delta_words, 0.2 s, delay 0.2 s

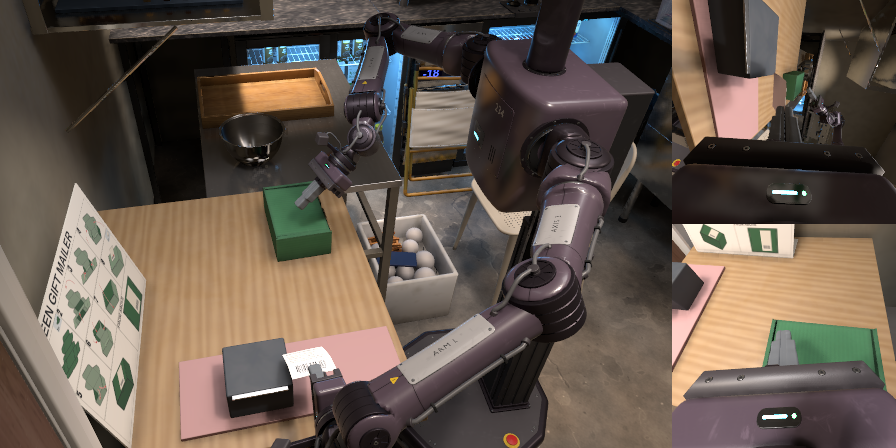R -60 813 1021, -69 64 -35, -45 1 90, 0. L -13 790 536, -26 34 90, -9 -94 33, 0. Base. Camera 955, 2 65 76, 100 -3 0

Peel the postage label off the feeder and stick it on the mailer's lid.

R left 3 down 1 near 1 tipaway 0 L left 2 down 2 away 1 tipaway 0 B425446531
